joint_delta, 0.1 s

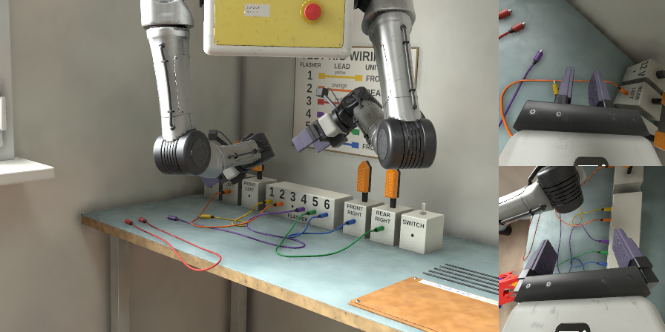R joints -36 3 -1 140 -135 73 -48, 239 -119 227, 41 68 -61, 80 -59 -12, 94. L joints -6 -3 -35 93 -64 -93 -75, 371 133 110, 45 72 -53, 89 -40 21, 27. Torso joints 547. Base. Camera -1452 137 456, 98 -6 -17, -6 -100 2

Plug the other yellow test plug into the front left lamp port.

L501484499494541431472500 B500500500
